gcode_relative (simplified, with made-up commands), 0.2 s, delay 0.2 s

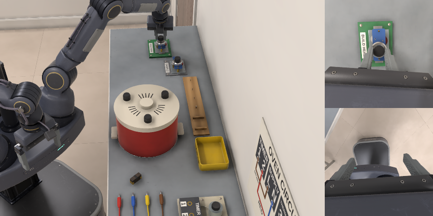R 357 -120 182, 0 0 -100, 0 -100 0, 110. L 135 722 79, -20 27 -94, 80 59 0, 25. Base. Camera 1182 -566 1164, -46 57 -68, 78 63 0

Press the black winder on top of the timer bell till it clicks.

T2 G91 G1 X0.2 Y0.0 Z-4.0 A0.0 B0.0 C0.0 S17.0
